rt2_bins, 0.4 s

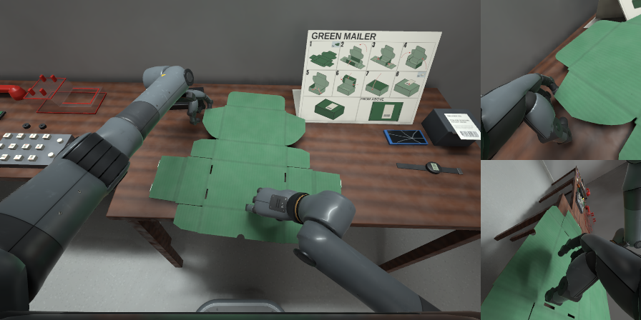R 390 -72 45, 43 -5 -90, 24 97 6, 49, tips 17 2 123, 28 91 125, 6 44 75, -13 40 67. L 740 136 35, -18 -15 -97, -90 41 11, 21, tips 17 -21 108, 26 -72 109, 6 -44 75, -13 -40 67. Base. Head 0 54. Camera 123 -1 638, 58 0 -81, 0 -100 0

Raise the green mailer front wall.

0 147 84 118 127 128 113 126 128 128 128 128 128 128 128 128 128 128 128 128 128 128 129 128 127 128 199 128 128 128 128 128 128 128 128 128 128 128 128 128 128 128 128 128
